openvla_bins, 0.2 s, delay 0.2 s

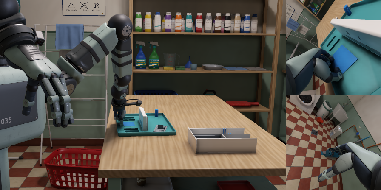R -161 32 555, -1 98 19, 84 11 -53, 81, tips 13 -10 103, 18 89 104, 3 90 105, -11 90 102. L -96 137 1517, 0 98 21, 10 20 -97, 13, tips 14 -21 90, 14 -55 91, 5 -37 62, -8 -34 55. Base. Camera 419, 1 -98 -19

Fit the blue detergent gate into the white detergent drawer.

128 128 128 128 128 128 255 128 128 128 128 128 128 128 128 128 128 128 128 128 128 128 128 128 128 0 128 128 128 128 128 128 128 128 127 128 128 127 128 128 128
